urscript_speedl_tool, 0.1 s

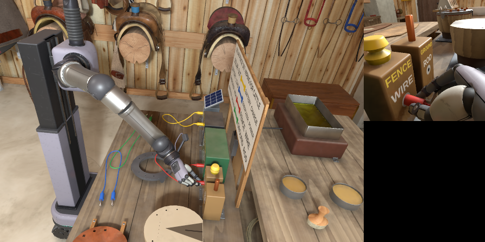R 111 695 671, 81 59 -3, -1 -3 -100, 1, tips 13 30 103, 13 50 105, 5 38 53, -9 36 47. Base. Camera 759, 4 54 84, 100 -7 0

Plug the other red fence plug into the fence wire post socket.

speedl(in_tool([0.000, 0.000, -0.006, 0.00, 0.00, 0.00]), a=5)
rq_move(255)
set_thumb([0.000, 0.000, 0.000])
set_index([0.000, 0.000, 0.000])
set_middle([0.000, 0.000, 0.000])
set_ring([0.000, 0.000, 0.000])
set_base([0.000, 0.000, 0.00])
